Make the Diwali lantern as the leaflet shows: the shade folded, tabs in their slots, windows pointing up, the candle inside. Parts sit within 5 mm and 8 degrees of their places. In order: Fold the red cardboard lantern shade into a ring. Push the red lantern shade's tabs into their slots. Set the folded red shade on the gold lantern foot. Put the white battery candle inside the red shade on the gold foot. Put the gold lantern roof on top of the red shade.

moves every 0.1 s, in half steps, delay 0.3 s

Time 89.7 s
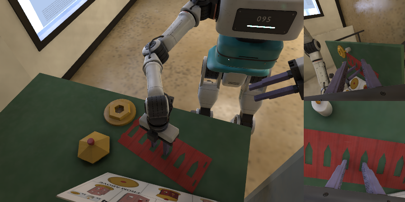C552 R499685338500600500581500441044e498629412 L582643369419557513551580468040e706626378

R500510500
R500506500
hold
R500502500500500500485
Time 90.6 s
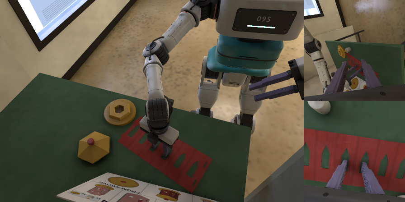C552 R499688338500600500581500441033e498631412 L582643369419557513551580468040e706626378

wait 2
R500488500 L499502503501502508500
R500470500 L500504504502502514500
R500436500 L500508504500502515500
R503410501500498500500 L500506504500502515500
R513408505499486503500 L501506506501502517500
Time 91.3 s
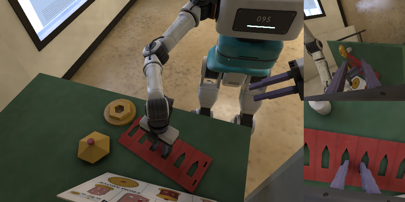C552 R499686338500600500581500441033e498630412 L581644370417554514548582468040e707627379

R526420511498472505500e493460499 L501506506501502517500
R543442519498456510500e481460512 L500506504503504516500
R557462526498442510500e476460519 L500506504502504514500
R563474530498436510500e476460519 L500506504500502515500
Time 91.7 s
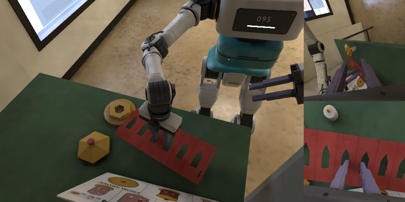C552 R501668339498600499585501447033e497623411 L581645371411543515537587468040e711633383

R565474529498434510500e482454519 L500504504501502517500
R566474528498434510500e488466514 L501506506503502516500
R568474527498432510500 L502506504502502514500
R567474526497432512500e501474502 L502506504500502515500
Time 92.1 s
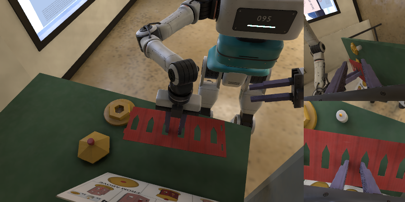C552 R513660344491599493599508488033e493614415 L581646372407532517525591468040e713638387

R567474526497434512500e500468504 L500506504501502517500
R568474527498434510500e503474501 L501506506503502516500
R568474527498434510500 L501506506502502514500
R568474527496434511500 L500506504500502515500
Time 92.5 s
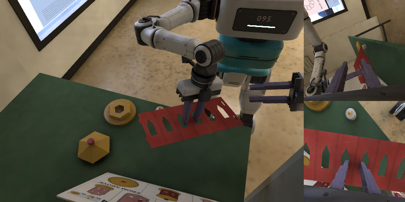C552 R528654350487598485591518538033e491608417 L582648373404520519513594468040e714645391

R567472526496434511500 L502506504500502515500
R565474524498436510500 L502506506500504515500
R560478522498442510500 L502506506502504514500
R541484515499458507500 L501504502502500510500
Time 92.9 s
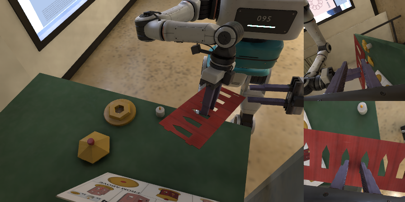C552 R543648356489596475559526576033e492603416 L582649374403508521502595469040e713652395

R524488509500476504500
R511494504498490501500
R503498501500496500500
L500500500
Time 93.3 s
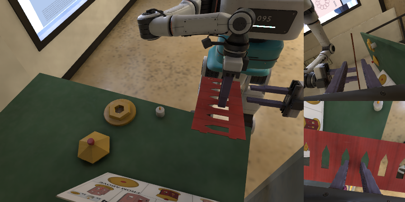C552 R554644360493595470524531592033e495600414 L582650375403499522493595470040e711659399

hold
L496500502500500500493
L480500504
L461498510500500500487
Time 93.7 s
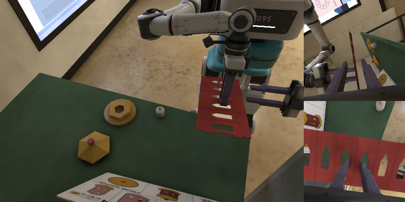C552 R555643360493595470521531593033e495600414 L582650375403500522493595470040e711659399

L453496512
L451498512499500498493e471498473
L452498510e470496471
L456498510
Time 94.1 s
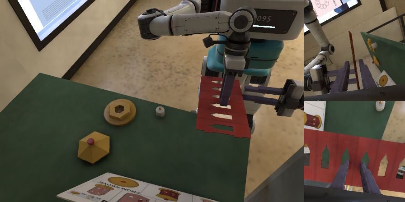C552 R555643360493595470521531593033e495600414 L576650376403500522493595470027e708660397

L475500507
hold
L500500500
L500500500500500500480
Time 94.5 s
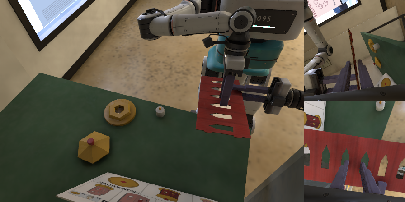C552 R555643360493595470521531593033e495600414 L566649379403500523493595470020e701660392

hold
hold
hold
hold
hold
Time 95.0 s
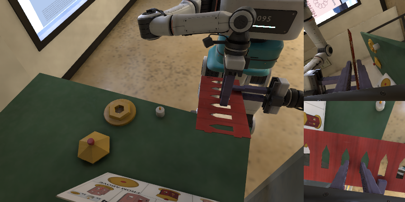C552 R555643360493595470521531593033e495600414 L566649379403500522493595470005e701660392

R500500500500500500514
R500500500500500500512
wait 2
R502486504
R502462510e500462511
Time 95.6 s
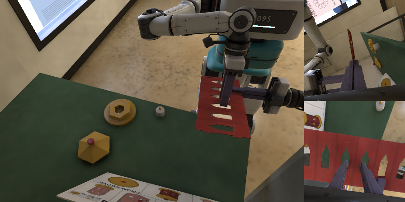C552 R555643360493595470521531593047e495600414 L566649379403500522493595470001e701660392

R497454514503504492500e492458521
R486462513510510478500e477486527
R474478505517516464500
R464490498523522451500
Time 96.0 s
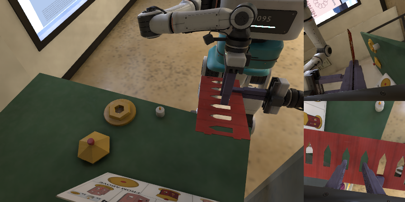C552 R555639361493595470521531593045e495596415 L566649378403500522493595470001e701660392

R459496496527524445497
R456496495528524443500
R457494492528526443500
R457492492528526444500
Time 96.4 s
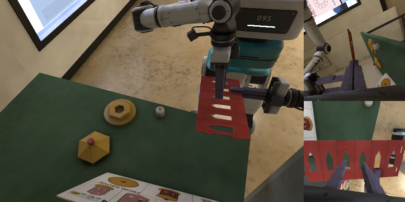C552 R550634363515597481538512592045e488598422 L566649378403500522493595470001e701660392

R457494492527524445500
R458496488526524443500
R462498483528526443500
R467502479528526444500
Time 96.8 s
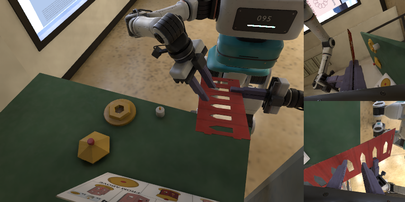C552 R540632361554584494552472581042e482608429 L566649379403500522493595470001e701660392

R469510474527526445500
R471516469526526443500
R476518465527524445500
R482518464524522450500
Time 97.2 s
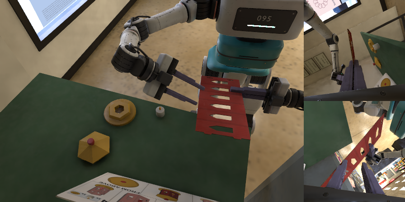C552 R532632358584554496545435562042e479617433 L566649379403500522493595470001e701660392

R495518467521520456500
R507514471516516465500
R522510475512510477500
R540506481507506486500
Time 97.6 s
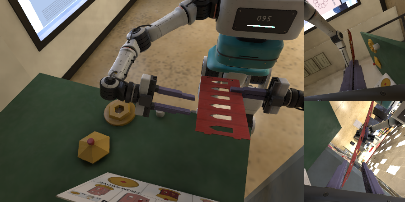C552 R526635351597518486522411540042e481628432 L566649378403500522493595470001e701660392

R550502485
R555500487
R544500490500500500460e501500497
R522502495500500500460
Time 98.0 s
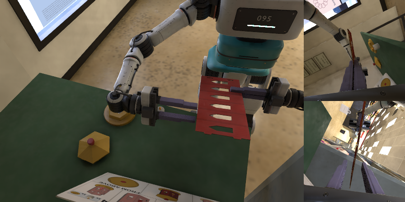C552 R531638345598500478507405530042e483635433 L566649378403500522493595470001e701660392

R504500498500502500460
hold
R498498501500500500477
hold
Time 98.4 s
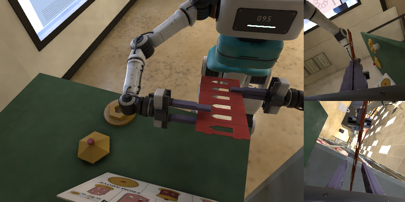C552 R540638343598500478506405529042e483636432 L566649378403500522493595470001e701660392

R498500501
hold
hold
hold
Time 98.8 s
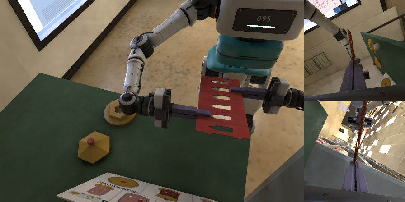C552 R540638343597500478506405529001e483636433 L566649378403500522493595470001e701660392

hold
hold
hold
R497500499
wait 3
R498500501483500505500 L501504497515500496500
R498500501465500509500 L500508496535500491500
R501508502449498513500 L499512494554500488500
R502516504435498517500 L500512489565498485500
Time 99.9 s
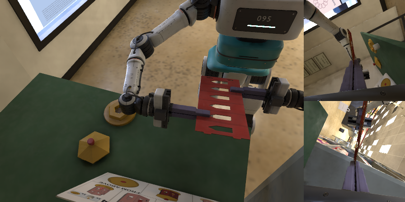C552 R540638343597500477507405531001e483636433 L566649378403500523494596471001e701660392

R501518506431498516500 L498512486569500484500e503480486
R501518506431500516500 L497510482569500484500e501478482
R502518510429498517500 L497508482569498484500
R503518512429498517500 L497508482569498484500e497494493
